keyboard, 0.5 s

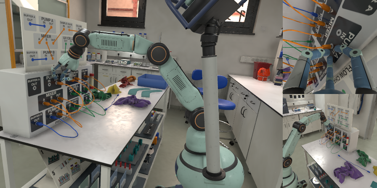R -399 194 937, -53 81 25, -74 -58 34, 19, tips 0 -8 140, 20 11 146, -19 11 147. Base. Camera 455, 2 25 97, 100 -8 0

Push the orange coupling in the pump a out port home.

> d9 r19 s6 k13 q2 j14 z13 thumb 0 -6 3 index -4 -1 1
